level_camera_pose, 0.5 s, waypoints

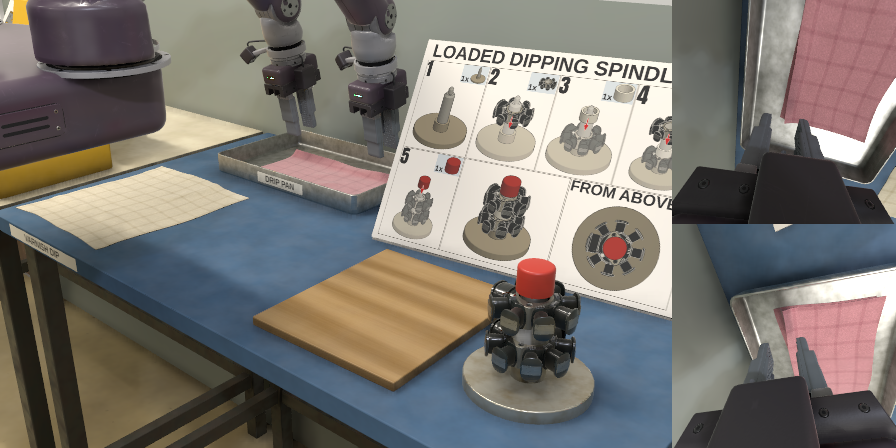R 73 395 1295, 10 98 15, -68 18 -71, 30. L -71 394 1428, 14 98 11, -67 18 -72, 30. Base. Camera 466, -1 38 92, 100 2 0
R518599574510598515432518429030 L482598607514598511433518428030 B500500500

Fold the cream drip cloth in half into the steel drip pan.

R504587567503599511476511404044 L468587601507599509477511403044
